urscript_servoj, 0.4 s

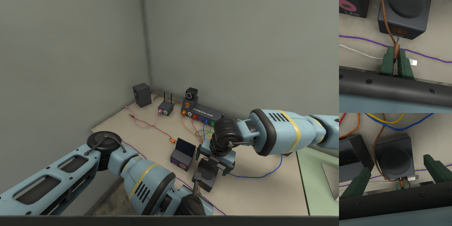R joints 100 45 -105 127 -99 78 116, 339 -174 114, 0 0 -100, -55 -83 0, 106. L joints 78 -1 -111 120 -153 87 96, 248 -110 51, 46 -32 -83, -56 -83 2, 10. Torso joints 507. Base. Head 0 40. Camera 113 0 591, 76 0 -64, 0 -100 0
servoj([1.7437, 0.7880, -1.8278, 2.2092, -1.7342, 1.3617, 2.0256]) # right
rq_move(9) # right
servoj([1.3563, -0.0239, -1.9293, 2.1028, -2.6773, 1.5250, 1.6704]) # left
rq_move(231) # left
set_torso([0.507])
set_base([0.000, 0.000, 0.0000])
set_head([0.0011, 0.7006])

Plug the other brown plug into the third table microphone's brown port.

servoj([1.7132, 0.7818, -1.8428, 2.1929, -1.7712, 1.3428, 2.0243]) # right
servoj([1.3545, -0.0219, -1.9284, 2.0892, -2.6755, 1.5107, 1.6627]) # left
rq_move(255) # left
set_base([0.000, 0.000, -0.0001])
